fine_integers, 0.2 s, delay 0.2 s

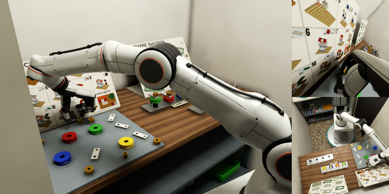R 719 349 855, 0 2 -100, 49 -87 -2, 9, tips 24 45 154, 25 89 156, 9 61 105, -14 57 94, -30 55 85. Base. Camera -155 471 1330, 81 -41 -41, -45 -89 -1
71873,34891,85502,-30192,-7923,-82,902,2428,4494,15434,2514,8907,15636,875,6144,10494,-1372,5655,9369,-3006,5534,8451,0,0,0

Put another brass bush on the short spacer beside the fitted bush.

71934,34786,85231,-30212,-7923,-50,898,2432,4528,15436,2425,8878,15624,866,6147,10507,-1379,5651,9348,-3057,5602,8386,-6,-14,-1
